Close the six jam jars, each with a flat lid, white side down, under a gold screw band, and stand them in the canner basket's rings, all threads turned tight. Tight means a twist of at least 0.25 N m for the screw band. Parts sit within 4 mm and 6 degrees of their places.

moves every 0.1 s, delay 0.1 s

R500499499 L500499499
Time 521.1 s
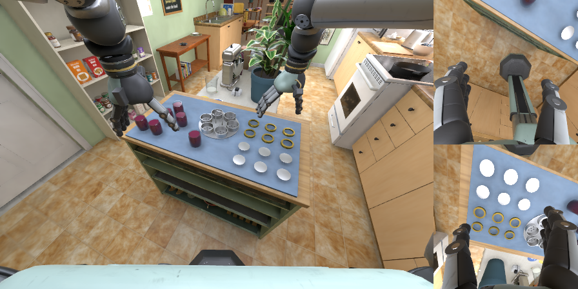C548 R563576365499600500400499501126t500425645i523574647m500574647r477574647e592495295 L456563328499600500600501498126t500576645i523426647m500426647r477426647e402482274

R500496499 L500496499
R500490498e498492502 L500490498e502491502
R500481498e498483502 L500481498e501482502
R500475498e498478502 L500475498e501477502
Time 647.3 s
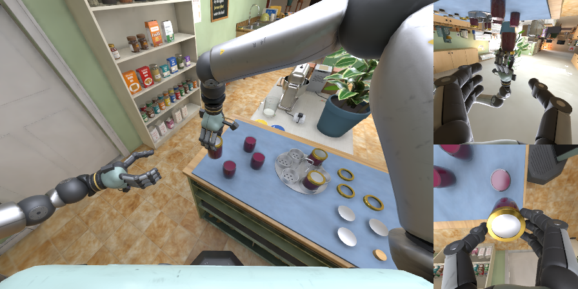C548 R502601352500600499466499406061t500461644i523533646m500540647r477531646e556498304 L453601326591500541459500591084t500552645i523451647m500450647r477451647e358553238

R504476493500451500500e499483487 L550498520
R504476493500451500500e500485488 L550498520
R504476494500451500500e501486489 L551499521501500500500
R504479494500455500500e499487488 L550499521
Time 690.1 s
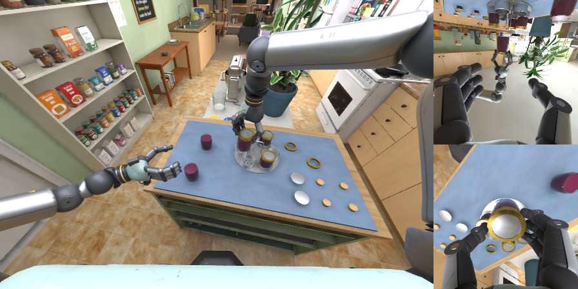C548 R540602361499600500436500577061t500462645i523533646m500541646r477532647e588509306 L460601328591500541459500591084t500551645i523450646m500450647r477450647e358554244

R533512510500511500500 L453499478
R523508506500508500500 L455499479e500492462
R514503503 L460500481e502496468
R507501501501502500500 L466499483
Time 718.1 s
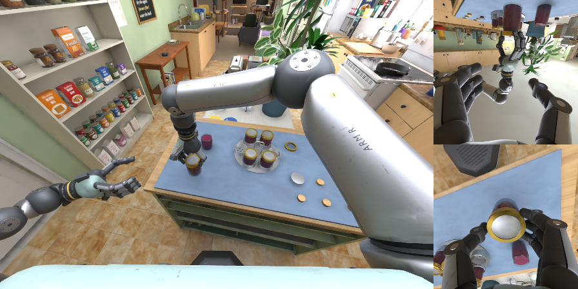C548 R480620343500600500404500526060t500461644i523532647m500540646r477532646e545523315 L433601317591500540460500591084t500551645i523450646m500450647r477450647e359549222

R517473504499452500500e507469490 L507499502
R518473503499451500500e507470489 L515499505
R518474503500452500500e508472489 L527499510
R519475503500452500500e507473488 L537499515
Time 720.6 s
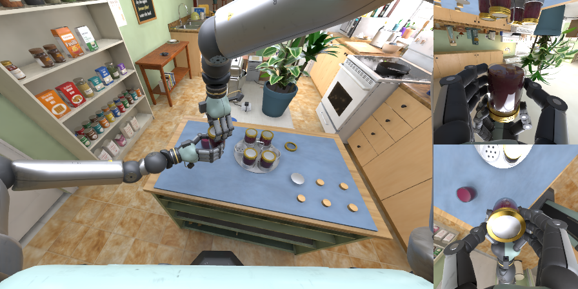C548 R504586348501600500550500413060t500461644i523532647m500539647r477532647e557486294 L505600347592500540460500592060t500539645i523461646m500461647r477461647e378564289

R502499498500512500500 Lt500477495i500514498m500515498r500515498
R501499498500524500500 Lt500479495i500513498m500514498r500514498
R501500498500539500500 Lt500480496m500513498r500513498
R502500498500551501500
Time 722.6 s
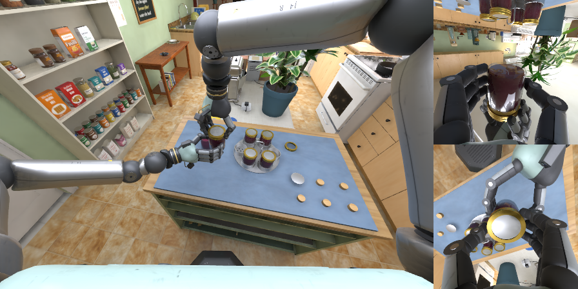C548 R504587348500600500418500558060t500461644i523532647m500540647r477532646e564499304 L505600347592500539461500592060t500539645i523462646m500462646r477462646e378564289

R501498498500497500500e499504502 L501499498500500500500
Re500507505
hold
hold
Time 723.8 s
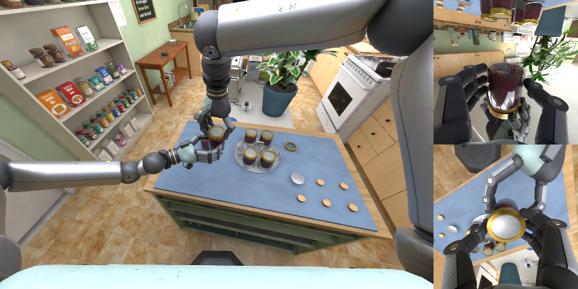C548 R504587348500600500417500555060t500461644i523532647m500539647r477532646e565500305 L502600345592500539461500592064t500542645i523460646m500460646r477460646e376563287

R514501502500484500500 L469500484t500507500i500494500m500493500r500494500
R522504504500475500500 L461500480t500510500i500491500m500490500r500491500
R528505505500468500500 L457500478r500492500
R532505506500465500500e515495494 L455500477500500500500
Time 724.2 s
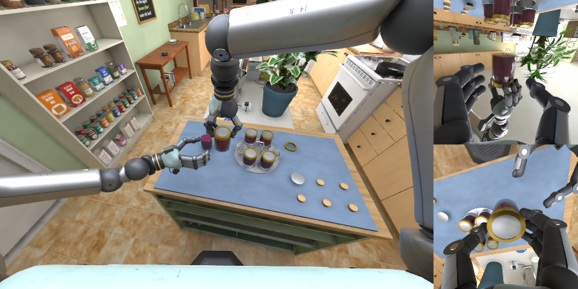C548 R512589350500600500403500524060t500461644i523532647m500539647r477532646e571499304 L486601339592500540460500592080t500549645i523452646m500452646r477452646e366560271

R533505507500464500500e513494493 L454500477
R532506507500463500500e512495494 L454499477
R530506507500463500500e511496495 L453499478500500500500
R531506507500464500500e514500498 L454500477
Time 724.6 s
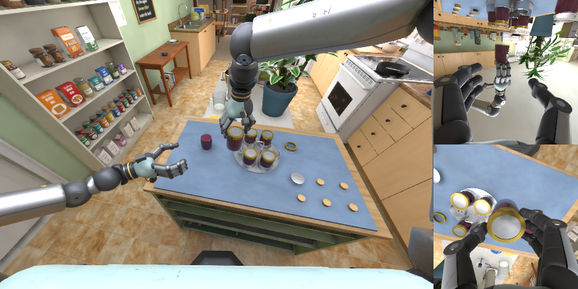C548 R526592354500600500405500469060t500461644i523532647m500539647r477532646e577496301 L465600330592500540460500592084t500551645i523451646m500450646r477450646e359555249

R531506507500464500500e519509502 L454500478500500500500
R531506507500464500500e520512504 L455500478
R531507507500464500500e519512503 L456500478
R531506507501464500500e518511502 L459499480
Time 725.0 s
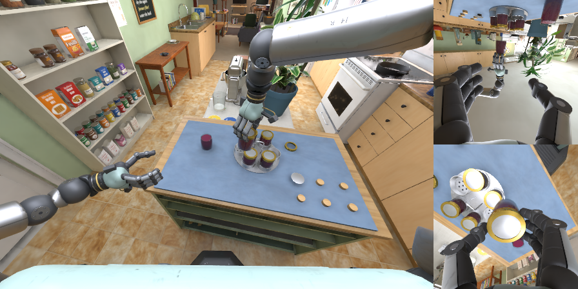C548 R539596357499600500434499425060t500461644i523532647m500539647r477532646e586500302 L445601321591500541459500591084t500551645i523451646m500450646r477450646e357551230

R531506506500464499500e517511501 L465499483500500500500
R531505506500464499500e516512501 L476499488
R531506507500464500500e514509500 L486499492
R531507507500464500500e513508499 L495499496
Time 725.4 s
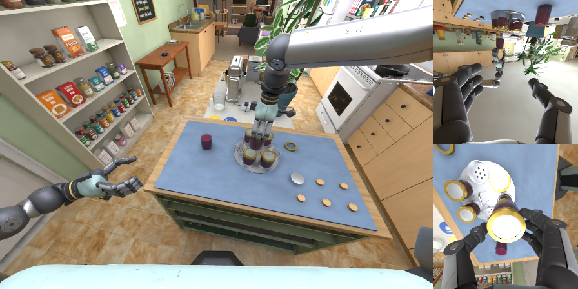C548 R552599361500600500482500402060t500461644i523532647m500539647r477532646e594505302 L433601316591500541459500591084t500551645i523451646m500450646r477450646e359549222

R531506507500464500500e512508499
R531506506500463500500e512510500
R531505506500463500500e510508500
R530506506500463500500e510509500
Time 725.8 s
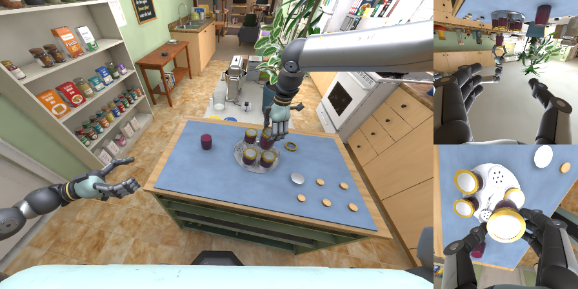C548 R565603364500600500535500406060t500461644i523532647m500539647r477532646e600508301 L432601316591500541459500591084t500551645i523451646m500450646r477450646e358549221

R529506506500465500500e509509500
R527505506500469500500e508510501
R522503504500474500500e505507501
R514501502500483500500
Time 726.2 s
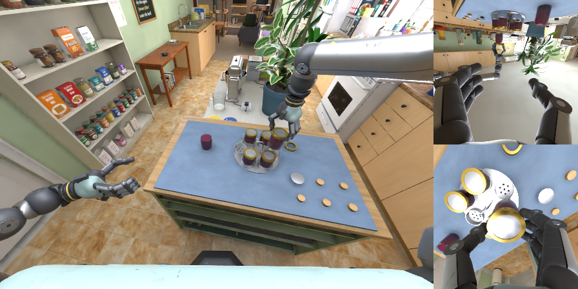C548 R576606367500600499573500432060t500461644i523532647m500539647r477532646e604512300 L432601316591500541459500591084t500551645i523451646m500450646r477450646e358549221

R507499500501491500500
R503498499
hold
R500498499500500500500
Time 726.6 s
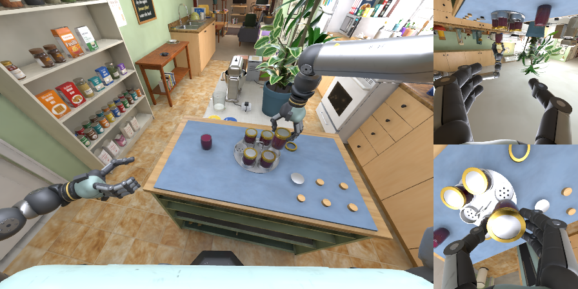C548 R578606367500600500579500438060t500461644i523532647m500539647r477532646e605512300 L432601316591500541459500591084t500551645i523451646m500450646r477450646e358549221

hold
hold
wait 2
L500499499
hold
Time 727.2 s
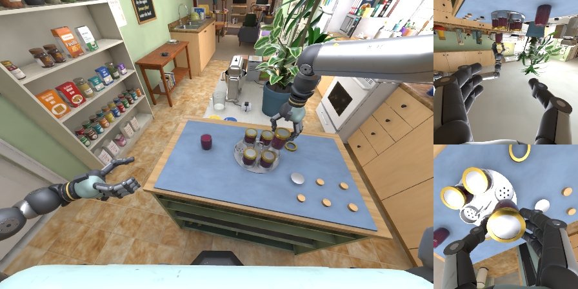C548 R577606367500600500579500438060t500461644i523532647m500539647r477532646e604512300 L432601316591500541459500591084t500551645i523451646m500450646r477450646e358549221

hold
hold
R503502503
R506507508
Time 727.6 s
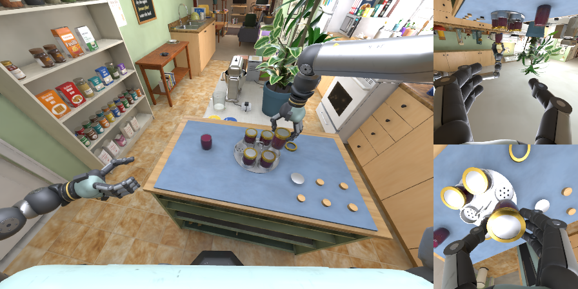C548 R578607368500600500579500438060t500461644i523532647m500539647r477532646e604513301 L432601316591500541459500591084t500551645i523451646m500450646r477450646e358549222

R509518512e494519513
R510529514e495527515
R508538509e498532514
R504539503e501532511
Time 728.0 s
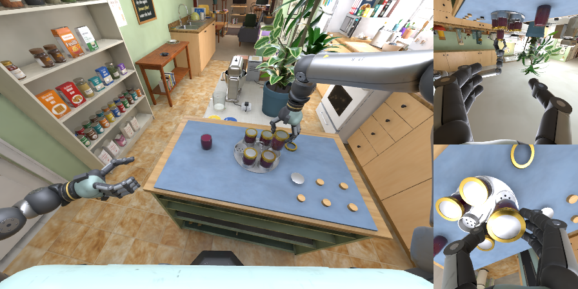C548 R581619374500600500579500438060t500461644i523532647m500539647r477532646e603523306 L432601316591500541459500591084t500551645i523451646m500450646r477450646e358549221

R502536498
R501532497t500521496i500488498m500487498r500488498
R500522497t500507499i500496499m500496499r500496499
R500512499t500499500i500501500m500501500r500501500e499512503
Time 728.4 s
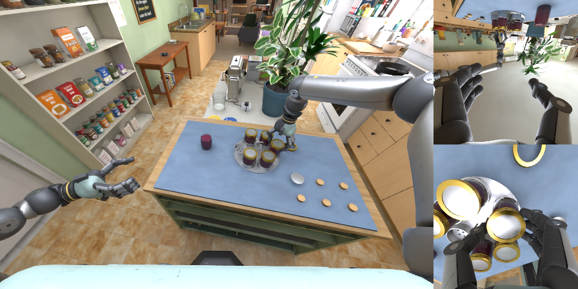C548 R581633373500600500579500438061t500461644i523533647m500540647r477532647e604532308 L432601316591500541459500591084t500551645i523451646m500450646r477450646e358549221

R500503499
R501500498i500501500m500501500r500501500
Rt500500499i500501500m500501500r500501500
Rt500498500i500503500m500503500r500503500
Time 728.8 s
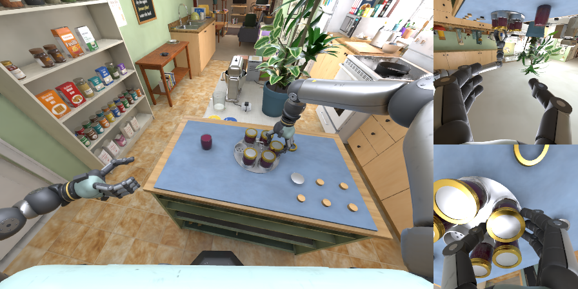C548 R581634374500600500579500438065t500459644i523535647m500541647r477534647e604534308 L432601316591500541459500591084t500551645i523451646m500450646r477450646e358549221

R501500499t500494500i500509500m500506500r500509500
Rt500491501i500513500m500508500r500513500
Rt500494501i500510500m500505500r500510500
Rt500498500i500505499m500502500r500505500
R501498498m500499500
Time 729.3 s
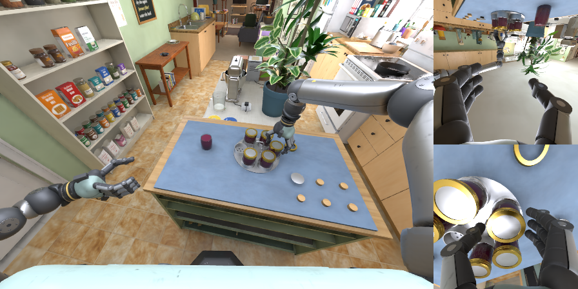C548 R581635374500600500579500438079t500452645i523546647m500548647r477546647e604534308 L432601316591500541459500591084t500551645i523451646m500450646r477450646e358549222

R501493498m500498500
R501487498500499500500t500501500i500499500m500499500r500499500
R503479495t500503500i500497500m500496500r500497500
R506473490t500504500m500498500r500498500
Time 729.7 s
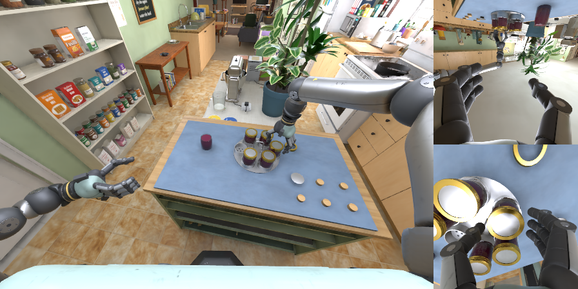C548 R581631373500600500579500439077t500453645i523546646m500547647r477546647e605531307 L432601316591500541459500591084t500551645i523451646m500450646r477450646e358549221

R511479480500499499500t500500501i500499500m500499500r500499500
R517490470t500501500i500499500m500499500
R523502461499499500500t500508500i500495500m500495500r500495500
R526511457499499500500t500501500i500499500m500499500r500499500
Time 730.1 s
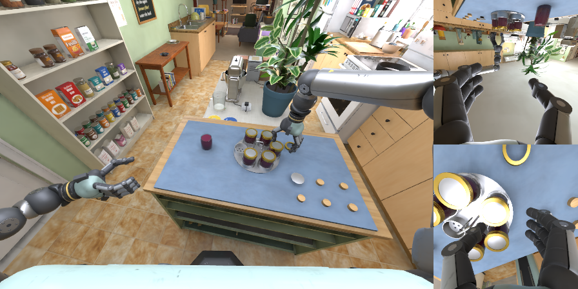C548 R587624364501600500580499440073t500454645i523544646m500545647r477544647e617527298 L432601316591500541459500591084t500551645i523451646m500450646r477450646e359549222

R526517456m500499500
R524521456499499500500
R521524460
R518527466500499499500
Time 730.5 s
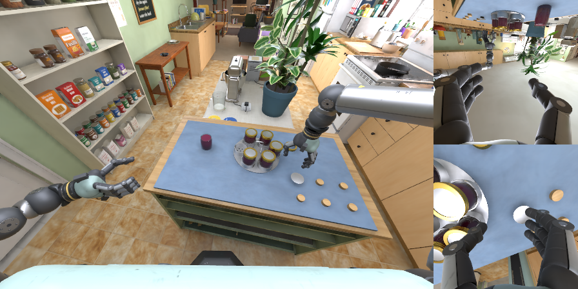C548 R597632346501600499581499441069t500456645i523542646m500543647r477543647e630532285 L432601316591500541459500591084t500551645i523451646m500450646r477450646e358549222

R514525476500499499500e514518486
R507520487
R503513494499499500500
R501507498
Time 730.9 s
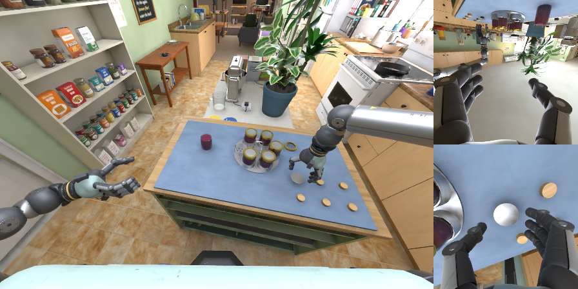C548 R601643337502600499582498442070t500456645i523543646m500543647r477543647e634537281 L432601317591500541459500591084t500551645i523451646m500450646r477450646e358549222

R500502499500500500500
hold
hold
hold
